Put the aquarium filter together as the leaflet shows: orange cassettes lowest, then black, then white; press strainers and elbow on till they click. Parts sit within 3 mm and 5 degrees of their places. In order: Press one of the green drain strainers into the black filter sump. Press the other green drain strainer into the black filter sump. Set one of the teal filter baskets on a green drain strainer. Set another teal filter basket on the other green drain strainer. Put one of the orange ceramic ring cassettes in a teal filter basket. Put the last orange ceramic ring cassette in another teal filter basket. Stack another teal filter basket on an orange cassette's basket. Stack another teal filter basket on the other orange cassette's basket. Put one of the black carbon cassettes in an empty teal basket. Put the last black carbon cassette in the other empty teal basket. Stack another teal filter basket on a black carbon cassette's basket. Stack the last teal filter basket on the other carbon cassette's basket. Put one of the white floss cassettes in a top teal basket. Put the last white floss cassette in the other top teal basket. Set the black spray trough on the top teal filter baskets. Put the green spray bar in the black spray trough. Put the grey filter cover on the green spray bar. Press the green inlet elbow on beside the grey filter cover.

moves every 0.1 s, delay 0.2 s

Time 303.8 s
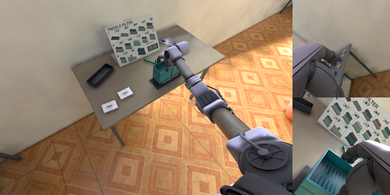C557 R530663417501600500443501582074t515503625i525593626m505593625r488543556l472540551e567622320 L368628218465593505583534455096t515512623i526395624m505394625r484394622l460398603e443646158 E454557

R500501500
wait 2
Rt501513500i500493501m500493500
R500500500t500499500i500499500m500499500
Ri500501500m500501500
hold
Rt500501500i500501500m500501500
Rt500499500i500501500m500501500
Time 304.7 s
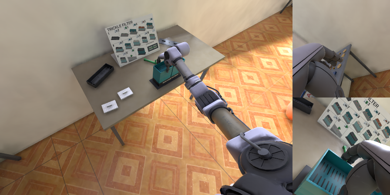C557 R530663417501600500443501582078t515501625i525594626m505594625r488543556l472540551e567622320 L368628218465593505583534455096t515512623i526395624m505394625r484394622l460398603e443646158 E454557

Rt500495500i500505500m500505500
R500499501t500491500i500504501m500507500r500498504l500499504
R500492500t500493500i500505500m500505500r500499505l501497505
R500485500i500502500r500499505l501498506
R500480500r500499505l500499505
R500480500r500499505
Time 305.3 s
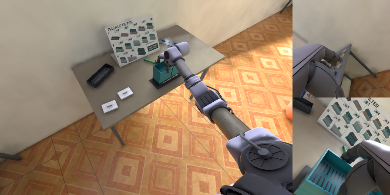C557 R530662417501600500443501582093t515492624i525601626m505601625r488542559l473539554e567622320 L368628218465593505583534455096t515512623i526395624m505394625r484394622l460398603e443645158 E454557

R500486500r500499504
Rr500499502
R500500500
hold
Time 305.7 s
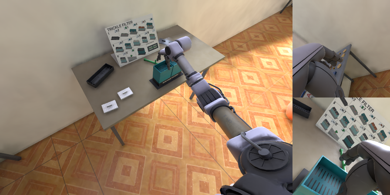C557 R530655417501600501443500582094t515492624i525601626m505601625r489541565l473538559e569620321 L368628218465593505583534455096t515512623i526395624m505394625r484394622l460398603e443645158 E454557

R500499500t500501500i500501500m500499500
R499493500t500505500i500498500m500495500
R496486498t500508500i499494500m500492500
R484484493t500510500i499492499m500490500
R472488487500501501500t500510500m500490500
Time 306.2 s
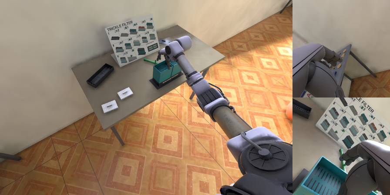C557 R530654417501600500443501582090t515494625i525600626m505599625r489540566l473538559e569620322 L368628218465593505583534455096t515512623i526395624m505394625r484394622l460398603e443645158 E454557

R460499481t500510500i500495499m500489500
R454511478t500511500i499493500m500489500
R451519477t500511500i499491500m500489500
R451521478500501500500t500510500i499490500m500490500
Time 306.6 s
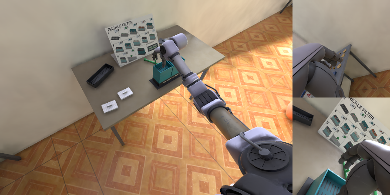C557 R519649412500600501444500583066t515507625i525591625m505586626r489540566l473538559e564622320 L368628218465593505583534455096t515512623i526395624m505394625r484394622l460398603e443646158 E454557

R453522479t500509500i499490500m500490500
R454524478t500509500i499489500m500493500
R454526478t500509500i499489500m500494500
R455526479500501501500t500503500i499495500m500495500
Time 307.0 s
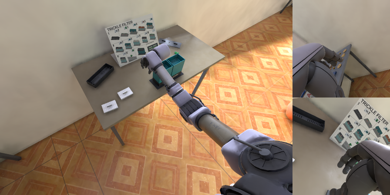C557 R502657404500600500445500583043t515518625i523580625m505574626r489540566l473538559e549630313 L368628218464593505583534455096t515512623i526395624m505394625r484394622l460398603e443646158 E454557

R454527479t500503500i500495500
R455528479t500503499i500498499m500498499
R459526480t501510498i500495499m500496499r500500498l500500499
R465525483500501500500t500500499i500499500m500499500r500500501l500500501
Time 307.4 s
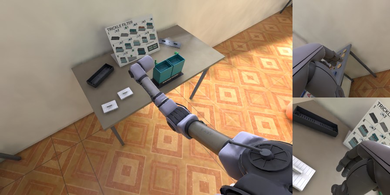C557 R480669394500600500445500584025t515527625i522569626m505565626r489540566l473538559e534633305 L368628218464593505583534455096t515512623i526395624m505394625r484394622l460398603e443646158 E454557

R474522488t500503499i500498500m500498499r500501500l500500499
R480520491t499496501i500500501m500502500r500500501l500500501
R488515495
R494512497m500502501
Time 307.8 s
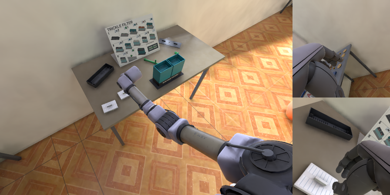C557 R465679386500600500446500584018t515531623i522565625m505563625r489540566l473538559e523632299 L368628218464593505583534455096t515512623i526395624m505394625r484394622l460398603e443646158 E454557

R499506499
hold
hold
R500508500t500502500i500498499m500498500
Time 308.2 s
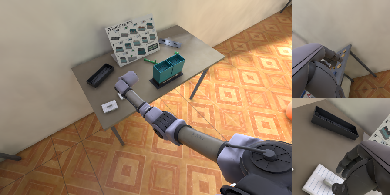C557 R462684385500600500446500584021t515529624i522565626m505565625r489540566l473538560e521631298 L368628218465593505583534455096t515512623i526395624m505394625r484394622l460398603e443646158 E454557

R500516500t501504499i500496499m500498499
R501520500t500501500i500498500m500499500
R500518500t500503500i500499500m500499500
R500513501t500506498i500498499m500497499r500500498l500500498
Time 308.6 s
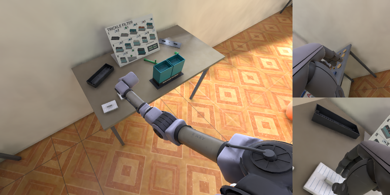C557 R462687385500600500446500584018t515531624i522563625m505563625r489540566l473538560e521631298 L368628218465593505583534455096t515512623i526395624m505394625r484394622l460398603e443646158 E454557

R500508500t500499500i500501500m500499500r500500501l500500499
R500504500t500497501m500501501r500500501l500500501
Rr500500501l500500501
Rm500501500
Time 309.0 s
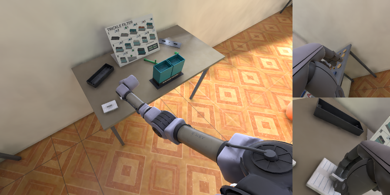C557 R462693385500600500446500584012t515535623i522561625m505561625r489540565l473538558e520629299 L368628218465593505583534455096t515512623i526395624m505394625r484394622l460398603e443646158 E454557

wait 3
R501501499t500499500
R501502499
hold
Rt500498500
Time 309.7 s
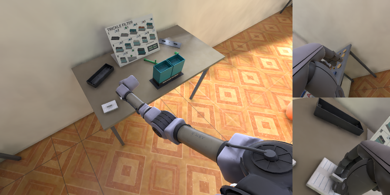C557 R462693385500600500446500584016t515532624i522563625m505563625r489540566l473538560e520630299 L368628218465593505583534455096t515512623i526395624m505394625r484394622l460398603e443646158 E454557

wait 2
Rt500502500i500497500m500497500
Rt500503500i500495500m500495500
Rm500495500
Rt500504500i500495500m500495500
Ri500495500m500495500
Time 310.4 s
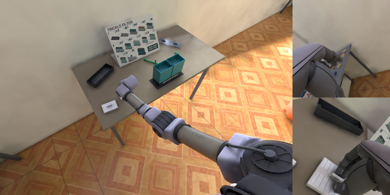C557 R462693385500600500446500584015t515532624i522562625m505561625r489540566l473538560e520630299 L368628218465593505583534455096t515512623i526395624m505394625r484394622l460398603e443646158 E454557

Rt500503500i499495500m500495500
Rt500504501i499494500m500495500
Rt500501500i500499500m500499500
R501502499t501514495i500494497m500494496r500500498l500500499
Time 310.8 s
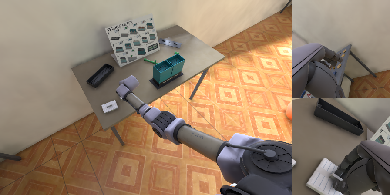C557 R462693385500600500446500584004t515535624i521555626m505555626r489540566l473538560e520630299 L368628218465593505583534455096t515512623i526395624m505394625r484394622l460398603e443646158 E454557

Rt503526487i499487493m500488492r500500497l500500497
Rt505534482i499482491m500483489r500500497
Rt505532483m500483490r500500497l500500498
R501497500r500500497l500500498
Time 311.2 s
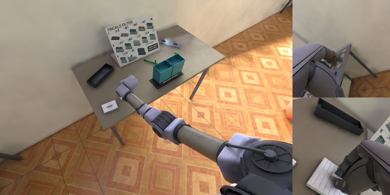C557 R462693385500600500446500584001t515538624i521554625m505554625r489540564l473538558e520630299 L368628218465593505583534455096t515512623i526395624m505394625r484394622l460398603e443646158 E454557

R501489500r500500497l500500498
R504477502r500500497l500500498
R509464506
R519458510500499500500r500501497l500501498
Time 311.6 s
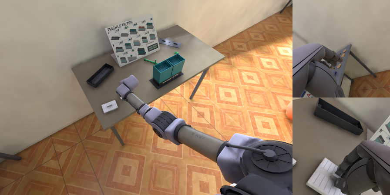C557 R462692385500600500446500584000t515539623i521553625m505553625r489540561l473538555e520630298 L368628218465593505583534455096t515512623i526395624m505394625r484394622l460398603e443645158 E454557

R529457514
R537457517500498500500
R540461519500498500500r500501499l500501498
R543462521500498500500
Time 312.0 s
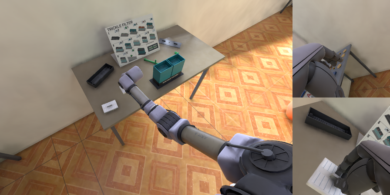C557 R470676388500600501445499584000t515539623i521554625m505553625r488541557l473538553e527633300 L368628218465593505583534455096t515512623i526395624m505394625r484394622l460398603e443645158 E454557

R543464521500498500500
R545465521500498500500
R546467522500498500500
R546469522
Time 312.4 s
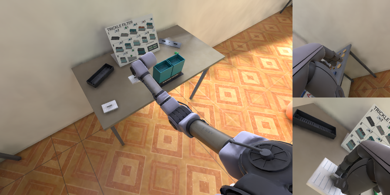C557 R487660396499600501443499582000t515539623i521554625m505553625r488542556l472539551e540632308 L368628218465593505583534455096t515512623i526395624m505394625r484394622l460398603e443645158 E454557

R545470522500498501500
R547473523
R550476524500498500500
R547487522
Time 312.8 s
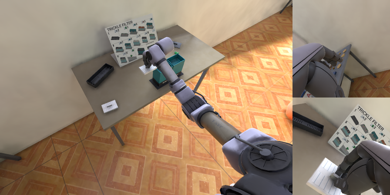C557 R505647405499600501441498581000t515539623i521554625m505553625r488542556l472539551e555626317 L368628218465593505583534455096t515512623i526395624m505394625r484394622l460398603e443645158 E454557

R542502520500499500500
R531517514500499500500
R517525508
R507524503
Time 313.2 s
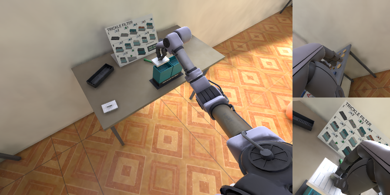C557 R525642415499600501439498579000t515539623i521554625m505553625r488542556l472539551e568617323 L368628218465593505583534455096t515512623i526395624m505394625r484394622l460398603e443645158 E454557

R502519501501500500500
R501511500
R500505500
hold
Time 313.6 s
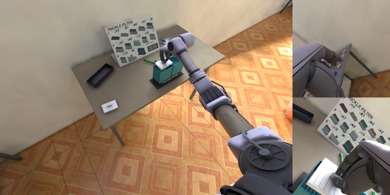C557 R530651417499600502439498579000t515539623i521554625m505553625r488542556l472539551e571618322 L368628218465593505583534455096t515512623i526395624m505394625r484394622l460398603e443645158 E454557

hold
R500500500
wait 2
R500502500499500501500
R500503500498500502500
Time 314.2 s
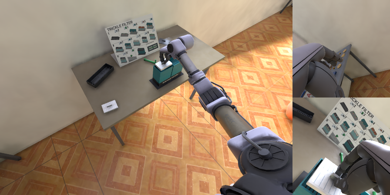C557 R530652417499600502439498579000t515539623i521554625m505553625r488542556l472539551e571619322 L368628218465593505583534455096t515512623i526395624m505394625r484394622l460398603e443646158 E454557

R500503500
R500504500
R500511500
R500516500
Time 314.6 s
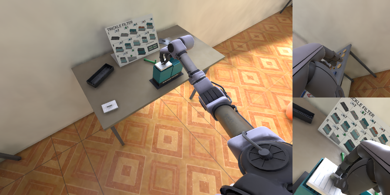C557 R530653417497600500439498579000t515539623i521554625m505553625r488542556l472539551e571619322 L368628218465593505583534455096t515512623i526395624m505394625r484394622l460398603e443646158 E454557

R500518500
R499516500
R499512500
R500508500
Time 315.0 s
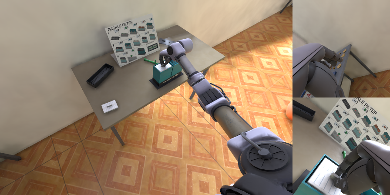C557 R530659417497600500439498579000t515539623i521554625m505553625r488542556l472539551e570620322 L368628218465593505583534455096t515512623i526395624m505394625r484394622l460398603e443646158 E454557

R501506500
R500505500
hold
hold
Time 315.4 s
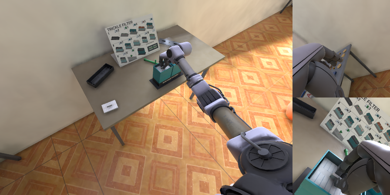C557 R530663417497600500439498579000t515539623i521554625m505553625r488542556l472539551e569621321 L368628218465593505583534455096t515512623i526395624m505394625r484394622l460398603e443646158 E454557

hold
Rt503524489i499486494m500487494r500501500l500501500
R500499499t501509497i500495498m500496498
Rt500499500i500501500m500501500r500499500l500499500
R501499500r500499500l500499500
Ri500501500
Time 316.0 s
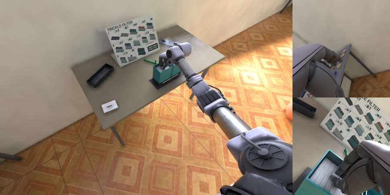C557 R529663417497600500439498579000t515538623i521554625m505553625r488542556l472540551e569621321 L368628218465593505583534455096t515512623i526395624m505394625r484394622l460398603e443646158 E454557

R500498501t500500499m500501500
R500497500t500498500i500503500m500503500
R500495500t500493500i501507500m500509500r500499503l500499502
R500490500m500507500r500499505l500499504
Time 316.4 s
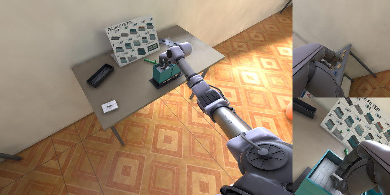C557 R530663417497600500439498579004t515536624i521556625m505555625r488542556l472539551e569621321 L368628218465593505583534455096t515512623i526395624m505394625r484394622l460398603e443646158 E454557

R499483500t500497501r500498506l500499506
R495475497i500502500r500499506l500499505
R488470492500501500500l500500504
R474479483499502500500r500501503l500500502
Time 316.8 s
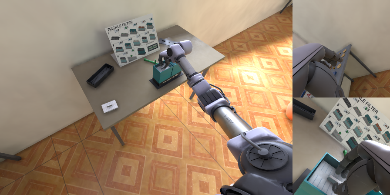C557 R529659417497600500439498579018t515530624i522563625m505563625r489540561l473538555e570620321 L368628218465593505583534455096t515512623i526395624m505394625r484394622l460398603e443645158 E454557

R461491474499502500500
R454504470499502500500r500500501
R452509469500503499500
R453513469500503499500
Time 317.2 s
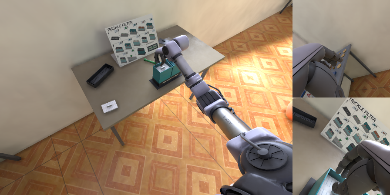C557 R520650411497600500440498580018t515530625i522563625m505563625r489540566l473538559e568623320 L368628218465593505583534455096t515512623i526395624m505394625r484394622l460398603e443646158 E454557

R452514469500503500500
R454515470499503500500
R453516470499503499500
R453517470500503499500
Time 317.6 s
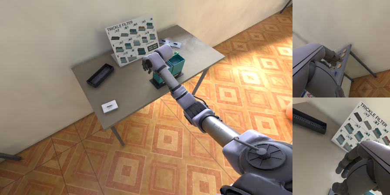C557 R500655398498600500444498583018t515530625i522563625m505563625r489540566l473538559e554632311 L368628218464593505583534455096t515512623i526395624m505394625r484394622l460398603e443646158 E454557

R453518470500503500500
R454518470500503500500
R455518471500503499500
R454519470500502499500
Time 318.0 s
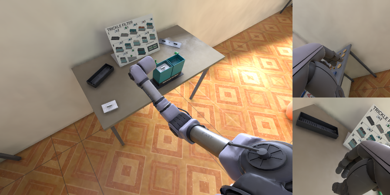C557 R481662385498600500448499585018t515530625i522563625m505563625r489540566l473538559e537638300 L368628218464593505583534455096t515512623i526395624m505394625r484394622l460398603e443646158 E454557

R455519471500502500500
R455520471500503500500
R455521471500503499500
R459520473500503499500
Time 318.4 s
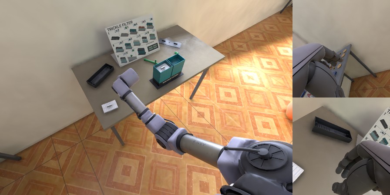C557 R462669373499600500451500587018t515530625i522563625m505563625r489540566l473538559e522638289 L368628218464593505583534455096t515512623i526395624m505394625r484394622l460398603e443646158 E454557

R464519476
R471518481500502500500
R478517486
R487514492
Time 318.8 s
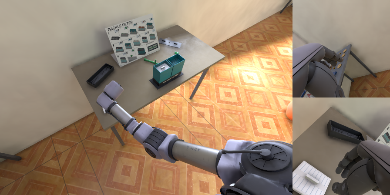C557 R445678362500600499455501589018t515530625i522563625m505563625r489540566l473538559e511634281 L368628218464593505583534455096t515512623i526395624m505394625r484394622l460398603e443646158 E454557

R494511496
R498506498
R500502500
hold
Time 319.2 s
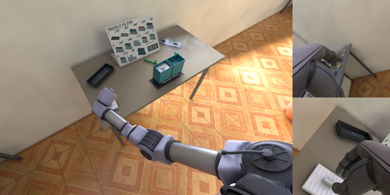C557 R438684357500600499456501590018t515530625i522563625m505563625r489540566l473538559e507632279 L368628218464593505583534455096t515512623i526395624m505394625r484394622l460398603e443646158 E454557

hold
R500500500
hold
R500504500
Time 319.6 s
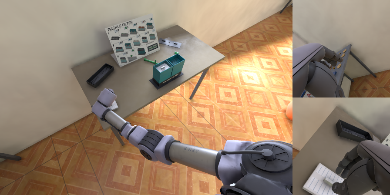C557 R438684357500600499456501590018t515530625i522563625m505563625r489540566l473538559e507632279 L368628218465593505583534455096t515512623i526395624m505394625r484394622l460398603e443646158 E454557

R500512500501501500500
R500518501
R500519500
R500515501
R500511501
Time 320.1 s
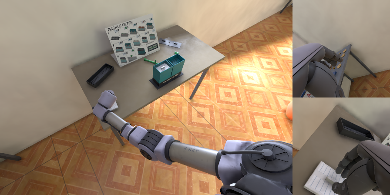C557 R438687357500600500456500590018t515530625i522563625m505563625r489540566l473538559e507632279 L368628218465593505583534455096t515512623i526395624m505394625r484394622l460398603e443646158 E454557

R499506500
hold
hold
Rt501501500
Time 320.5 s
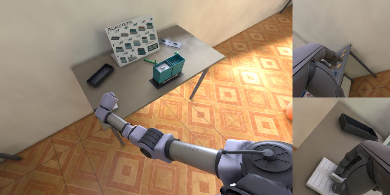C557 R438693358500600500456500590018t515530625i522563625m505563625r489540566l473538559e507631281 L368628218465593505583534455096t515512623i526395624m505394625r484394622l460398603e443646158 E454557

hold
Rt501504500i500497500m500497500
Rt500505500i500495500m500495500
Rt500506500i500495500m500495500
Rt500505500i500495500m500495500
Rt500505500i500495500m500495500
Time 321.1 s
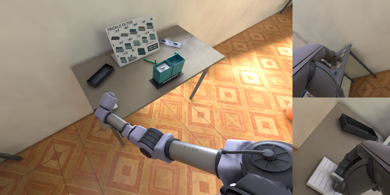C557 R438693358500600500456500590010t515534625i522560625m505559625r489540566l473538559e507631281 L368628218465593505583534455096t515512623i526395624m505394625r484394622l460398603e443646158 E454557

Rt500506500i499494500m500499500
Rt500506500i500500499
R501502499t502514495i499493497m500493497r500500499
Rt503526488i499486494m500486493r500500497l500500498
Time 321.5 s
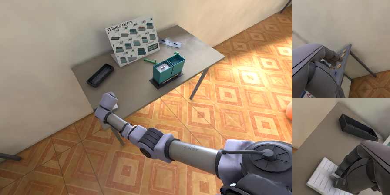C557 R438693358500600500456500590003t515538625i521556626m505557626r489540566l473538559e507631281 L368628218465593505583534455096t515512623i526395624m505394625r484394622l460398603e443646158 E454557

Rt505534480i498480491m500481489
R501498500r500500497l500500497
R501492499t506534481i498480491m500481490r500500497
R500483500t506534482r500500497l500500498
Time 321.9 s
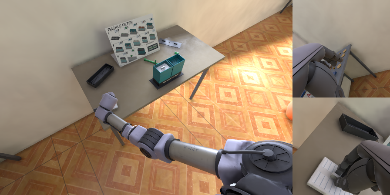C557 R438693357500600500456500590000t514540624i521555625m505555625r489540563l473538557e507631281 L368628218465593505583534455096t515512623i526395624m505394625r484394622l460398603e443646158 E454557

R499473500r500500497l500500498
R500468501
R500466500r500501497l500501498
R500471500
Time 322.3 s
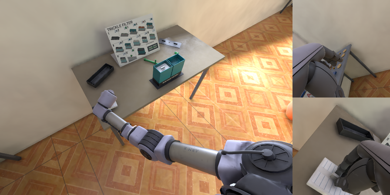C557 R438685357500600500456500590000t514540624i521555625m505555625r489540559l473538554e507632279 L368628218465593505583534455096t515512623i526395624m505394625r484394622l460398603e443645158 E454557

R500478500
R500487500r500501499l500501498
R500494500
hold
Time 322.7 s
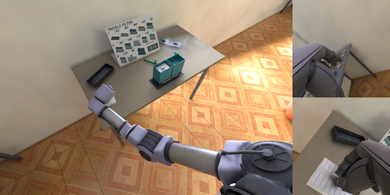C557 R438674357500600500456500590000t514540624i521555625m505555625r488541557l473539553e506632278 L368628218465593505583534455096t515512623i526395624m505394625r484394622l460398603e443645158 E454557

Rr500501499l500501499
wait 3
R499499501
hold
hold
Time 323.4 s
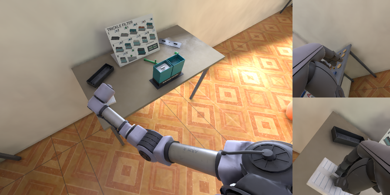C557 R438674357500600500456500590000t514540624i521555625m505555625r488543556l472540550e506631278 L368628218465593505583534455096t515512623i526395624m505394625r484394622l460398603e443645158 E454557

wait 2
B505502497
B513505492
B523510486
B533514480
